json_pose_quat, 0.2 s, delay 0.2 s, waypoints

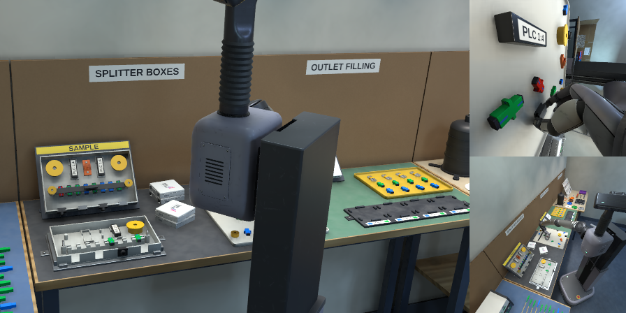R 269 -489 15, 35 50 -79, -82 58 0, 12, tips 12 21 104, 13 54 105, 6 37 57, -8 34 52. Base. Camera -486 1126 857, 40 -85 -36, -89 -44 6
{"arm": {"position": [0.269, -0.489, 0.015], "rotation": [0.289, -0.435, 0.840, 0.150], "gripper": 0.012, "thumb": [0.012, 0.021, 0.104], "index": [0.013, 0.054, 0.105], "middle": [0.006, 0.037, 0.057], "ring": [-0.008, 0.034, 0.052]}, "base": [0.000, 0.000, 0.000]}

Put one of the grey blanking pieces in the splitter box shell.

{"arm": {"position": [0.269, -0.489, 0.022], "rotation": [0.286, -0.437, 0.840, 0.149], "gripper": 0.000, "thumb": [0.014, 0.035, 0.100], "index": [0.015, 0.040, 0.100], "middle": [0.006, 0.037, 0.054], "ring": [-0.008, 0.034, 0.049]}}
